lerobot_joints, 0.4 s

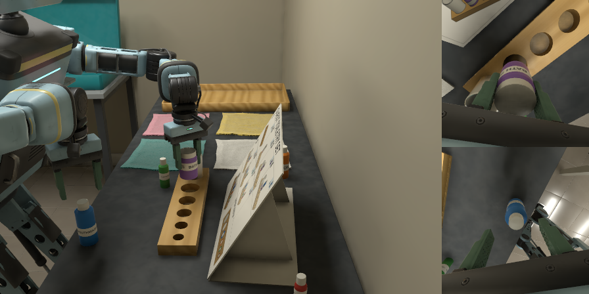R joints 122 52 -101 144 -90 83 -39, 305 -193 148, -1 -1 -100, -76 -65 1, 72. L joints 106 17 -86 88 82 -90 20, 512 41 113, 1 -1 -100, -77 -64 0, 49. Torso joints 431. Base. Camera 745 -1011 624, -12 91 -40, 99 12 -2
{"right_j1.pos": 122.4, "right_j2.pos": 52.2, "right_j3.pos": -101.3, "right_j4.pos": 143.6, "right_j5.pos": -90.2, "right_j6.pos": 83.4, "right_j7.pos": -39.5, "right_grip.pos": 65, "left_j1.pos": 105.6, "left_j2.pos": 17.5, "left_j3.pos": -86.4, "left_j4.pos": 88.3, "left_j5.pos": 81.7, "left_j6.pos": -90.1, "left_j7.pos": 20.2, "left_grip.pos": 45, "t1.pos": 431.5, "forward.pos": 0.0, "left.pos": 0.0, "turn_left.pos": 0.0}

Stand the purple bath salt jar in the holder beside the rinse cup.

{"right_j1.pos": 122.4, "right_j2.pos": 52.2, "right_j3.pos": -101.4, "right_j4.pos": 143.6, "right_j5.pos": -90.3, "right_j6.pos": 83.4, "right_j7.pos": -39.4, "right_grip.pos": 65, "left_j1.pos": 103.4, "left_j2.pos": 17.3, "left_j3.pos": -87.4, "left_j4.pos": 87.7, "left_j5.pos": 79.7, "left_j6.pos": -88.2, "left_j7.pos": 19.9, "left_grip.pos": 41, "t1.pos": 431.5, "forward.pos": 0.1, "left.pos": 0.0, "turn_left.pos": 0.0}
